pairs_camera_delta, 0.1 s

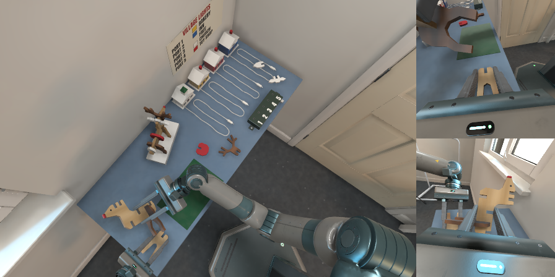R -244 276 911, -80 56 24, -54 -83 13, 47. L -195 410 1025, 52 -43 74, 77 61 -19, 45. Base. Camera 1119, 1 -30 -95

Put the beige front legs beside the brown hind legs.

R: position x=+13 y=-9 z=+1 rotation rx=+0.2 ry=+1.3 rz=+0.6 grip=-10 | L: position x=+0 y=-5 z=-18 rotation rx=+0.0 ry=+0.5 rz=-0.4 grip=-9 | base forward=+0 left=+0 turn_left=+0.0
